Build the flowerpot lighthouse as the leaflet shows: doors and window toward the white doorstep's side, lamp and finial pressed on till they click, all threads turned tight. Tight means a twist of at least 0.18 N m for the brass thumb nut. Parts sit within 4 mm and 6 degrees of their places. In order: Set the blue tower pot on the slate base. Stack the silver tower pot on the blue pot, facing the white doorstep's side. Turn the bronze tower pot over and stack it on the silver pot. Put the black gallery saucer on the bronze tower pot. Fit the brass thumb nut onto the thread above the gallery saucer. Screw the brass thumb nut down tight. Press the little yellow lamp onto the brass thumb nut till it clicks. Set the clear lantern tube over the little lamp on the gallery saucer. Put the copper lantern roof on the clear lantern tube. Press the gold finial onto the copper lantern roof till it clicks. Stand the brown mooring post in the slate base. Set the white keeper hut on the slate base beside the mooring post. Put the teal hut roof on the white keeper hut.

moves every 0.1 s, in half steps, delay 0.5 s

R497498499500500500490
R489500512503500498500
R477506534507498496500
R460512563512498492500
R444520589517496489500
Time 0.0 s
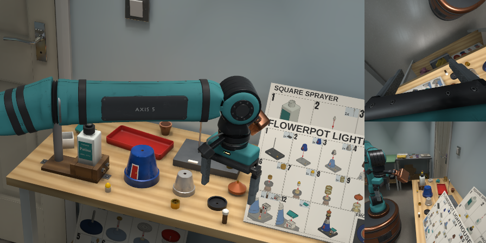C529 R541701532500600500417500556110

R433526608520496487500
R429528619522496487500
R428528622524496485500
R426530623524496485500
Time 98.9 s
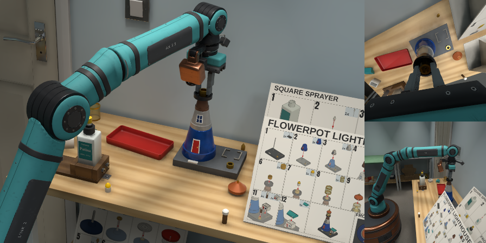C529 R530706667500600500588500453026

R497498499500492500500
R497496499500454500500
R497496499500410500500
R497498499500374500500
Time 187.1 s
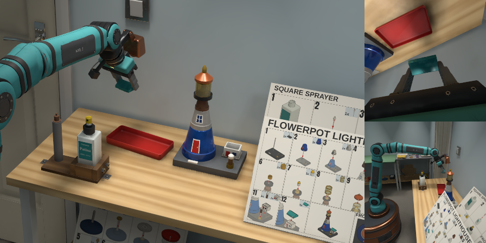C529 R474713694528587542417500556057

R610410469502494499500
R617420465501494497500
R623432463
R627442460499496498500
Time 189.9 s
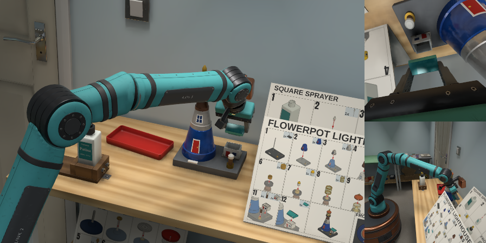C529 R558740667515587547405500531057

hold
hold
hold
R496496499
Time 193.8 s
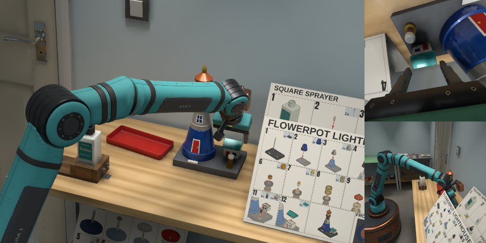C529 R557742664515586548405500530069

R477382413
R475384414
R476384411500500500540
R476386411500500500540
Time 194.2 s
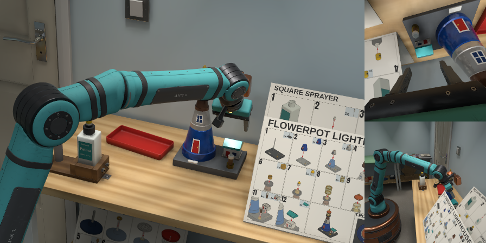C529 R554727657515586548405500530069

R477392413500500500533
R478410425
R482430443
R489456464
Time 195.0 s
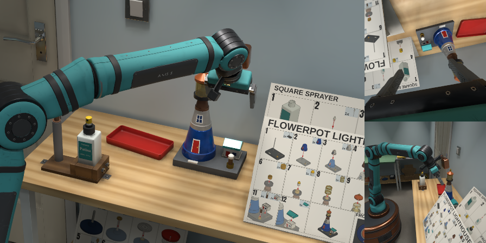C529 R548692629516586548405500530110

hold
hold
hold
hold
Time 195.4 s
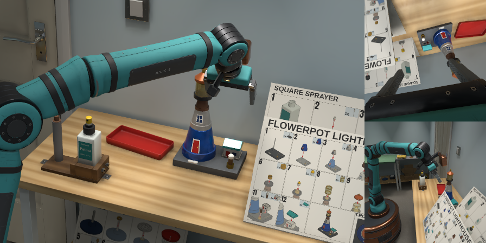C529 R547690627515586548405500530110

hold
hold
hold
hold
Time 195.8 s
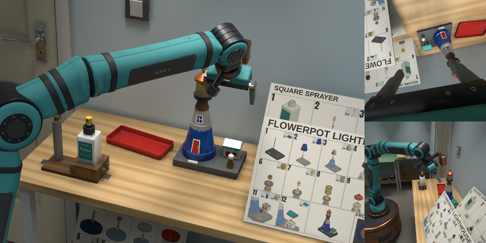C529 R547689627515586548405500530110

hold
hold
hold
hold
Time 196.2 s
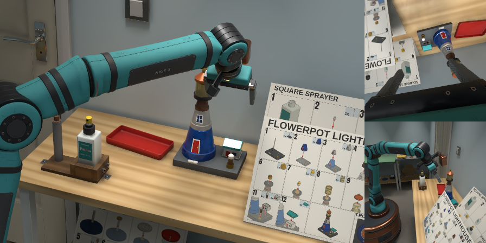C529 R547689627515586548405500530110

done
